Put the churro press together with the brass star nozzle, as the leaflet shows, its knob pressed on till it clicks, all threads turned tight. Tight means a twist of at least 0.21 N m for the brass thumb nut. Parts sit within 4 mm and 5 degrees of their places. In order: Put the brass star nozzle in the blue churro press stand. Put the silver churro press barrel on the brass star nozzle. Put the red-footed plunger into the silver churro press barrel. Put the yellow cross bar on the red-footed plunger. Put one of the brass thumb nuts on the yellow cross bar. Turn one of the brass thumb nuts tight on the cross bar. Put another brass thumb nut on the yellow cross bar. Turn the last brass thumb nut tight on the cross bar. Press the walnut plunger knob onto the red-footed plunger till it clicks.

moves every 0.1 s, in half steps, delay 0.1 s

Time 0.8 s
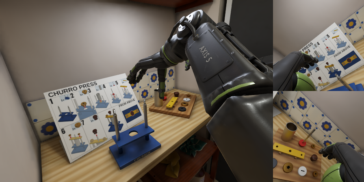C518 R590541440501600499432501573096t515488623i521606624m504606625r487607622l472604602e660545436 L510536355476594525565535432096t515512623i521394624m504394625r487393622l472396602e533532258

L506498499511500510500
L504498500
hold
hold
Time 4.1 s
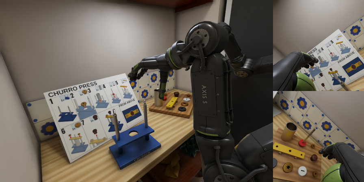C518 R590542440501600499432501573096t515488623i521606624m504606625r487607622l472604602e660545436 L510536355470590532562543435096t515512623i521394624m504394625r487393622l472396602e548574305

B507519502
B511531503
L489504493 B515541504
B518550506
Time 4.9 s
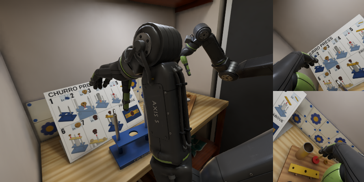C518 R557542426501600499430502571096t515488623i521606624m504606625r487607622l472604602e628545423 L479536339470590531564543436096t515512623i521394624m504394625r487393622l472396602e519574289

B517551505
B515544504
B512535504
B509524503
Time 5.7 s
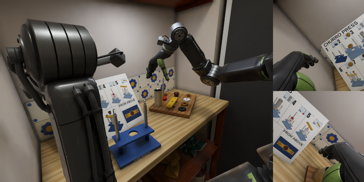C518 R528542411501600499429501570096t515488623i521606624m504606625r487607622l472604602e598545410 L451536322469590530565543438096t515512623i521394624m504394625r487393622l472396602e492574274

hold
hold
hold
hold
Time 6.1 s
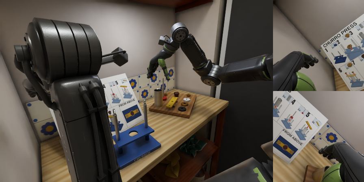C518 R528542411501600499429501570096t515488623i521606624m504606625r487607622l472604602e598545410 L452536323469590530565543438096t515512623i521394624m504394625r487393622l472396602e492574274

hold
hold
Rm500498500
Ri498500500m500481499r500489501l500498501
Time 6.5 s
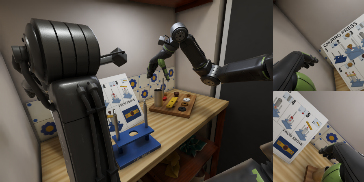C518 R528542411501600499429501570096t515488623i521606624m504606625r487607622l472604602e598545410 L452536323469590530565543438096t515512623i521394624m504394625r487393622l472396602e492574274

Ri496500500m500456485r500458494l502476507
Ri495500500m502446462r502437467l506446496 L502498499
Rm502461457r503451448l507440468
Ri498500500m502484470r502479458l505463455
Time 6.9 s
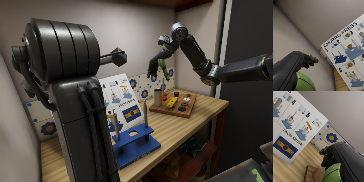C518 R528542411501600499429501570080t515488623i517606624m504560608r488560612l474575609e598545410 L452536323469590530565543438096t515512623i521394624m504394625r487393622l472396602e492574274

R502498499l501490466
Rm500499494
Rt500501500i500499500m500500496r500501495l500501494
R516510507500506500500t500512501i500489501m500500497e517502506 L500518500505504504500
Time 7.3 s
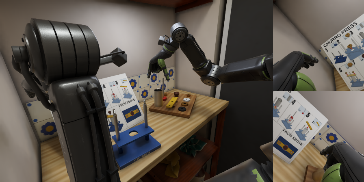C518 R528542411501600499429501570072t515488623i515605624m506544577r490539570l478538563e598545410 L452536323469590530565543438096t515512623i521394624m504394625r487393622l472396602e492574274

R534528520502514499500t500515501i500487501e545500516 L499548503513508511500
R553544532501520497500t500513498i500485494e576494526 L497576504520512516500
R566556541501526497500t500511492i500487487e595486527 L496594505525514520500
R574562546503530496500t500506493i500494492e602482523 L493606504527514524500
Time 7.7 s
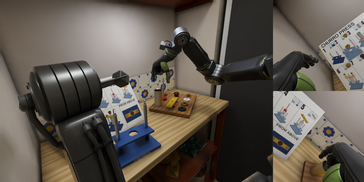C518 R534547415502600500435501576049t515503624i515590624m506544574r490540566l478539560e607545413 L451545324465585539559553438096t515512623i521394624m504394625r487393622l472396602e503585269

R572564547503530496500t500503495i500498494e592490513 L492608502528514526500e627554420
R571564545502530495500t500503495i499500500e577506503 L491594500525512520500e588526412
R569562546502532495500t500505499i500496499m500500499r500500499l500500499e568516494 L492570498519508514500e553508431
R569562546503532496500t500502496i500499499m500499500r500499500l501500500e566516491 L495542498512504509500
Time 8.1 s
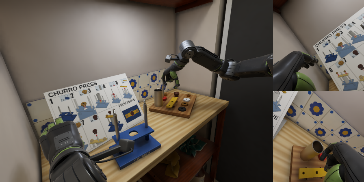C518 R550561425505600501454502589039t516510616i515582614m506544574r490540566l478539560e627544416 L449567325457569558542572445096t515512623i521394624m504394625r487393622l472396602e529597253

R569564546503532496500t500502500i501497499r500500499l501500500e562516488 L498516501
R565558542503532496500t500505499i501495499m500500497r500500498l500501498e549510489 L500500500
R556550535504534495500t500499498i500502499m500501500r500501500l500501500
R550548532503530496500i499503500r500500501l500500501
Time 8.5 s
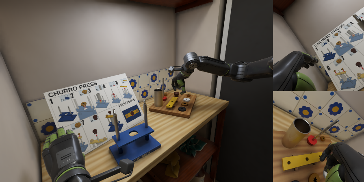C518 R564575435508600501477501597032t515514614i516578613m506543573r490540565l479539559e640547414 L448573325455564562538576448096t515512623i521394624m504394625r487393622l472396602e532597248

R546552529503520496500i499504500m500500502
R539550524501510497500
R528546517
R516530507
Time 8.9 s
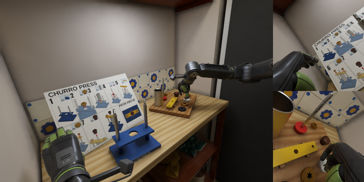C518 R574586441511599501493500600036t516512611i515582613m506544574r490540566l479539560e647548412 L448573325455565562538576448096t515512623i521394624m504394625r487393622l472396602e532597248

R507512501
hold
hold
hold
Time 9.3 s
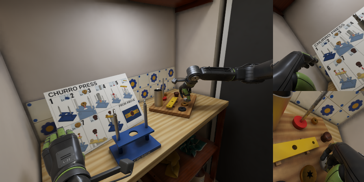C518 R576590443511599501493500600036t515512611i515582613m506544574r490540566l479539560e649549411 L448573325455565562538576448096t515512623i521394624m504394625r487393622l472396602e532597248

hold
hold
R498496497 L499500498
hold
R501496497
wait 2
R500512491
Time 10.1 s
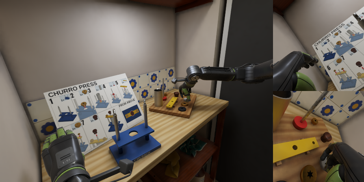C518 R576590443511599501493500600036t516512611i515582613m506544574r490540566l479539560e649549411 L448573325455565562538576448096t515512623i521394624m504394625r487393622l472396602e532597248

R497526486 L501498497
R497528486
R499520494
R501516497
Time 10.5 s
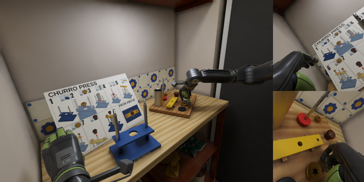C518 R575595441511599501493500600036t516512611i515582613m506544574r490540566l479539560e649551410 L448573325455565562538576448096t515512623i521394624m504394625r487393622l472396602e532597248

R501514497501500502500
R501508497
hold
hold
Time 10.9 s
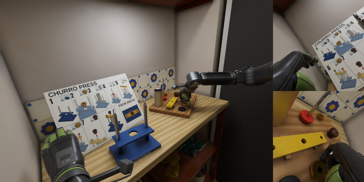C518 R575598440510599501493500600036t516512611i515582613m506544574r490540566l479539560e649552409 L448573325455565562538576448096t515512623i521394624m504394625r487393622l472396602e532597248

hold
R500500500
R500504500
R501506497
R501498497
hold
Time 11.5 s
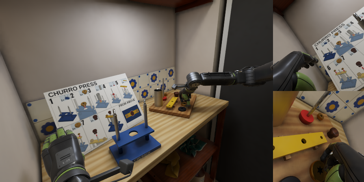C518 R575598441510599501493499600036t515512611i515582612m506544574r490540566l479539560e649552409 L448573325455565562538576448096t515512623i521394624m504394625r487393622l472396602e532597248

hold
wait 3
R502504499t500503497i501497496
R504510500499500498500t500505495i501495495
R504512500t501505496i501495496
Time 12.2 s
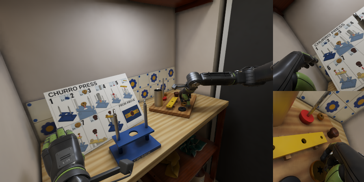C518 R575598441510599501493500600035t515512611i515581611m506544574r490540566l479539560e649552409 L448573325455565562538576448096t515512623i521394624m504394625r487393622l472396602e532597248

R503508501t501505498i501496499
Rt501505499i501495500
Rt501500500
Rt500503500i500498500m500500499
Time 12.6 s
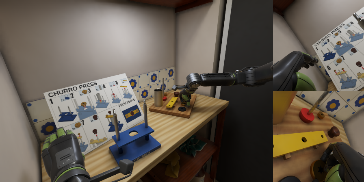C518 R576600441511599501493500600027t516518606i516576607m506544574r490540566l479539560e649553409 L448573325455565562538576448096t515512623i521394624m504394625r487393622l472396602e532597248

Rt500508498i501493498m500500497r500500497l500500498
Rt501514497i502488497l501500497
Rt501514496i502487496m500500497r500500497
Rt501514496i502486496m500500497r500500497l501501497
Rm500500497r500500497
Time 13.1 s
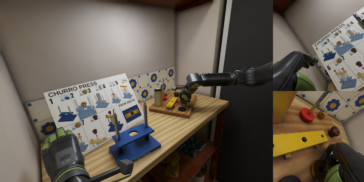C518 R576600441511599501493500600025t516520606i517576607m506544571r490540563l479539557e649553409 L448573325455565562538576448096t515512623i521394624m504394625r487393622l472396602e532597248

R502504499m500500497r500500497l500500498
Rt501514496m500500497r500500497l500500498
hold
Rm500500497r500501497l500501498
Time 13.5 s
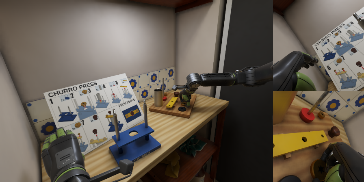C518 R576600441511599501493500600025t516520606i517576607m506544567r490540559l479540554e649553409 L448573325455565562538576448096t515512623i521394624m504394625r487393622l472396602e532597248

R502500499
R502496499m500501497l500501498
R502488499
R502480499r499501499l500501499
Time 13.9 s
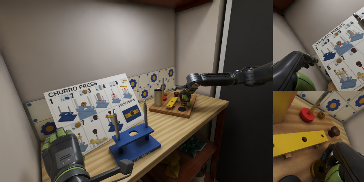C518 R576600441511599500493500600025t516520607i517576607m506544564r490541557l478541552e649552409 L448573325455565562538576448096t515512623i521394624m504394625r487393622l472396602e532597248

R500474500
R499472498
R499468498r500502499
R497464495
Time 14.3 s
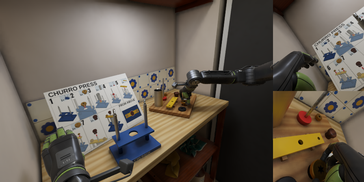C518 R576595441511599501493500600026t516520607i517576607m506545563r490542556l478542551e649551410 L448573325455565562538576448096t515512623i521394624m504394625r487393622l472396602e532597248

R485458481500498500500
R467450466500494500500
R450440452500492500500
R443432443500492500500
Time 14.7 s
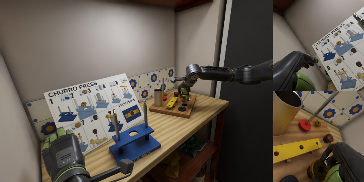C518 R571586436511599501490500600026t516520607i517576607m506545563r490543555l478542551e645551411 L448573325455565562538576448096t515512623i521394624m504394625r487393622l472396602e532597248

R441426439500490500500e423482518
R439426440500490500500e427450525
R439426440500490500500e430414530
R441428439500492500500e432396526
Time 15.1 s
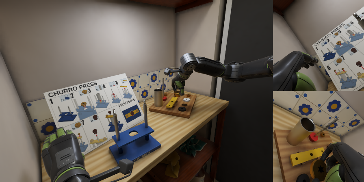C518 R558571424511599502483500599026t516520607i517576607m506545563r490543555l478542551e630546415 L448573325455565562538576448096t515512623i521394624m504394625r487393622l472396602e532597248

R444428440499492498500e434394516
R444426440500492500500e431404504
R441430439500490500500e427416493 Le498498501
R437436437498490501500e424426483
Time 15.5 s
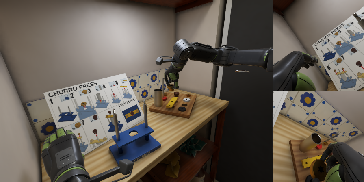C518 R545556411511599503477500597026t516520607i517576607m506545563r490543555l478542551e615525418 L448573325455565562538576448096t515512623i521394624m504394625r487393622l472396602e532598248

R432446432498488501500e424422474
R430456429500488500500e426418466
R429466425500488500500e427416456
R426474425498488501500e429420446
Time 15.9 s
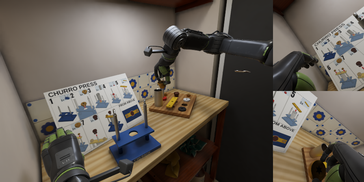C518 R530546397511599504469500595015t517527605i518568605m506545563r490543555l478542551e599508413 L448573325455565562538576448096t515512623i521394624m504394625r487393622l472396602e532597248

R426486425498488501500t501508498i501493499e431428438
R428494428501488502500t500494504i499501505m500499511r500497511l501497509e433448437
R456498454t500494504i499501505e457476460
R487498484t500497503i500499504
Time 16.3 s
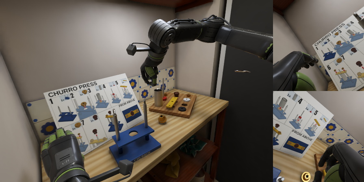C518 R514543381511599505460500592005t517532605i518561606m506543569r490541561l479539556e583493400 L448573325455565562538576448096t515512623i521394624m504394625r487393622l472396602e532597248

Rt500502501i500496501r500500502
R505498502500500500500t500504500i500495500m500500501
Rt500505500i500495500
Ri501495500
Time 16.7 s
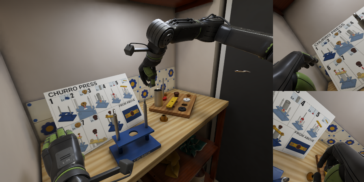C518 R513543380511599505460500592003t517533607i518558608m506543574r490540566l479539560e581492398 L448573325455565562538576448096t515512623i521394624m504394625r487393622l472396602e532597248

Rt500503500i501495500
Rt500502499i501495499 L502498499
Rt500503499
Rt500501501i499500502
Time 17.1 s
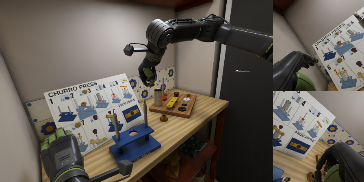C518 R513543380511599505460500592000t518537606i519552608m506543574r490540566l479539560e581492398 L447573325455565562538576448096t515512623i521394624m504394625r487393622l472396602e532597248

Rt500493509i497510511
Rt500478517i496530518
Rt498461516i496543513
Rt500464508i498537504
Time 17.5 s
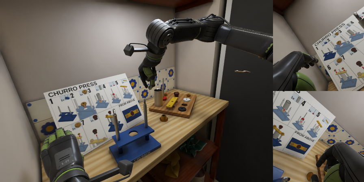C518 R513543380511599505460500592021t518523620i515573625m506543574r490540566l479539560e581492398 L447573325455565562538576448096t515512623i521394624m504394625r487393622l472396602e532597248

Rt499474500i500520499
Rt499487498i501510498
hold
hold
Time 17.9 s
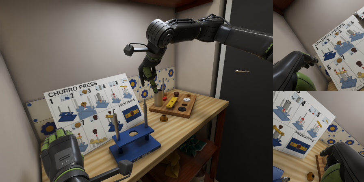C518 R513543380511599505460500592069t516489624i515603625m506543574r490540566l479539560e581492398 L447573325455565562538576448096t515512623i521394624m504394625r487393622l472396602e532597248

hold
R508514507506494494500t499511501i500489501
R514534513512486489500t499516501i500483501
R518548515516480484500i500486501
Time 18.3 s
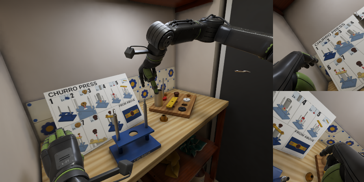C518 R514546381514599508458498591060t515495624i515597625m506543574r490540566l479539560e581492398 L447573325455565562538576448096t515512623i521394624m504394625r487393622l472396602e532597248

R520554519518478483500t500503500i500496500
R521558521520476482500t501512500i501487500m500500498r500500498l500501498
R523560521519476480500t500506500i500495500m500501500r500500499l500500499e494514501
R522558520521476479500t500512500i500491500m500500498r500500498l500500498
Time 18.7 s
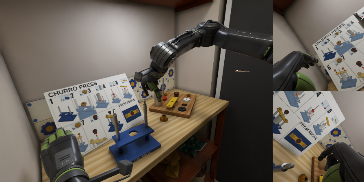C518 R518558386524594525443493582040t515509625i516582625m506544573r490540565l479539559e580496400 L447573325455565562538576448096t515512623i521394624m504394625r487393622l472396602e532597248

R522558520522476481500t499496500i499506500m500500501r500500501l500500501
R522560520520476482500t500495500
R522560520519476480500
R522560520519476480500
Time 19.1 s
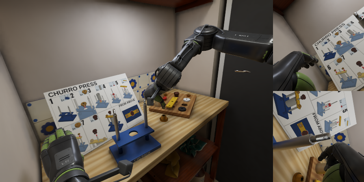C518 R523571391531585543428492569042t515508625i515586626m506544574r490540566l478539559e579500400 L447573325455565562538576448096t515512623i521394624m504394625r487393622l472396602e532597248

R523560521520476482500
R525560520522476481500e489540501
R524560519522476481500e496556509
R522560520520478482500e503566514
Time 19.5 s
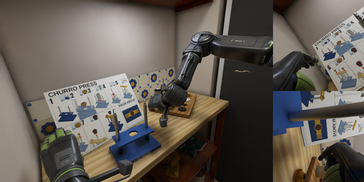C518 R527584396534572561416494553044t515507625i515587625m506544574r490540566l478539559e576506400 L447573325455565562538576448096t515512623i521394624m504394625r487393622l472396602e532597248

R522556520518478483500e512570516
R519546517515482485500e513558516
R516532512510488490500e512544509
R508514507506494494500e507524505
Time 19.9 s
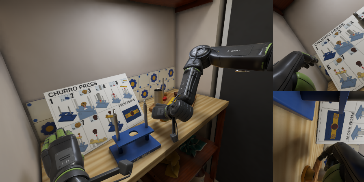C518 R531595401532559574408499540044t515507625i515587625m506544574r490540566l478539559e578520403 L448573325455565562538576448096t515512623i521394624m504394625r487393622l472396602e532598248

hold
R502498499
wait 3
R503500501
R505500502
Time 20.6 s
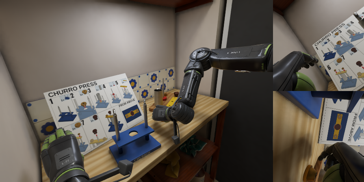C518 R531596401532557575408500539044t515507625i515587625m506544574r490540566l478539559e579523404 L447573325455565562538576448096t515512623i521394624m504394625r487393622l472396602e532597248

hold
hold
hold
R507508512t500503500i500497500
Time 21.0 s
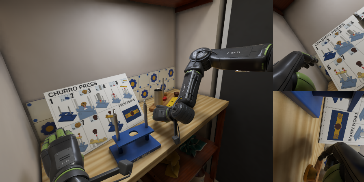C518 R532596401532557575408500539044t515507625i515587625m506544574r490540566l478539559e579524404 L447573325455565562538576448096t515512623i521394624m504394625r487393622l472396602e532597248

R510518526t501511500i501489500m500500498r500500499l501500499
R513522532t500504500i500496500m500500501r500500501l501500500
R513518527t500513499i501488499m500500498r500500498l500500499
R511514519501498502500t500497500i500504500m500500501r500500501l500500501
